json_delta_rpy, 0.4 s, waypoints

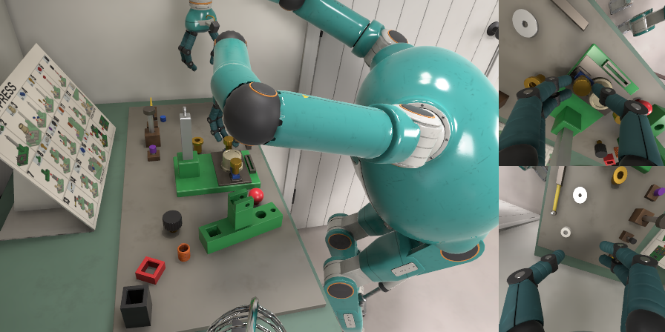R 605 -72 208, 0 -1 -100, 65 76 0, 51, tips 0 -35 145, 12 34 146, -12 34 146. L 476 115 91, 0 -1 -100, -89 45 -1, 30, tips 0 24 145, 12 -23 147, -12 -23 147. Base. Camera 279 871 599, 14 -78 -61, -97 -22 5

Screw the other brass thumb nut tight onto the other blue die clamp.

{"right": {"position": {"x": 0.1, "y": -0.2, "z": -0.6}, "rotation": {"roll": -0.1, "pitch": 0.4, "yaw": -0.8}, "thumb": {"thumb_x": 0.0, "thumb_y": -0.1, "thumb_z": -0.2}, "index": {"index_x": 0.0, "index_y": -0.3, "index_z": -0.1}, "middle": {"middle_x": 0.0, "middle_y": 0.1, "middle_z": -0.1}}, "left": {"position": {"x": 0.0, "y": -1.0, "z": -0.8}, "rotation": {"roll": 0.4, "pitch": 0.4, "yaw": 53.0}, "grip": 0.23, "thumb": {"thumb_x": 0.0, "thumb_y": -1.5, "thumb_z": -0.2}, "index": {"index_x": 0.0, "index_y": 0.1, "index_z": 0.0}, "middle": {"middle_x": 0.0, "middle_y": 0.5, "middle_z": -0.1}}, "base": {"forward": 0.4, "left": 0.2, "turn_left": 0.0}}
